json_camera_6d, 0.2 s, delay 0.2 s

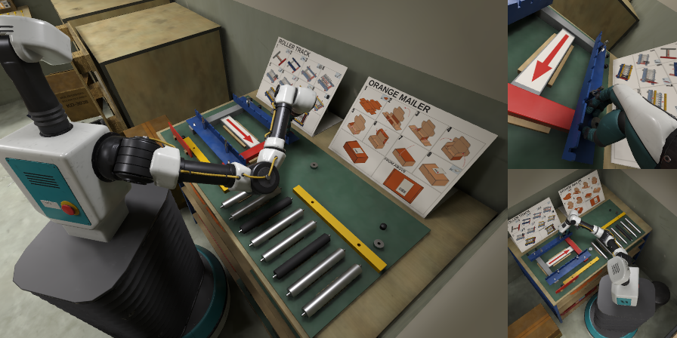R 123 -161 1096, 7 68 73, -41 -65 64, 23, tips 14 26 125, 24 64 125, 5 65 125, -10 42 56, -22 42 51. Base. Camera 757, -6 -68 -73
{"arm": {"position": [0.123, -0.161, 1.096], "rotation": [-0.908, 0.344, -0.239, -0.414, -0.646, 0.641], "gripper": 0.023, "thumb": [0.014, 0.026, 0.125], "index": [0.024, 0.064, 0.125], "middle": [0.005, 0.065, 0.125], "ring": [-0.010, 0.042, 0.056], "little": [-0.022, 0.042, 0.051]}, "base": [0.000, 0.000, 0.000]}

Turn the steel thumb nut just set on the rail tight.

{"arm": {"position": [0.129, -0.157, 1.087], "rotation": [-0.904, 0.349, -0.247, -0.422, -0.643, 0.639], "gripper": 0.022, "thumb": [0.015, 0.028, 0.125], "index": [0.023, 0.065, 0.125], "middle": [0.006, 0.065, 0.125], "ring": [-0.010, 0.040, 0.065], "little": [-0.021, 0.039, 0.059]}, "base": [0.000, 0.000, 0.000]}
